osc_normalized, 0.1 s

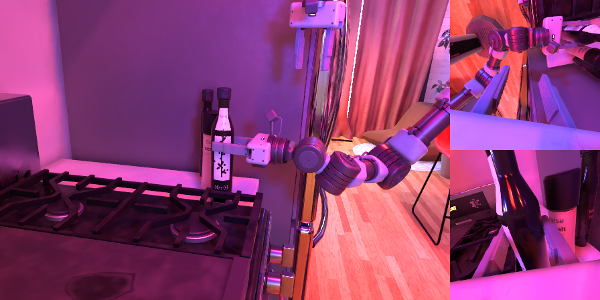R 737 -34 159, 99 -14 0, -14 -99 1, 54. L 529 -43 351, 0 0 -100, 89 -45 0, 53. Camera 574 792 405, 17 -94 -30, -98 -18 4

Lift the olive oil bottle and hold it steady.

[-0.007, -0.001, 0.104, 0.000, 0.000, 0.000, 0.19, 0.000, 0.000, 0.000, 0.000, 0.000, 0.000, -0.03]
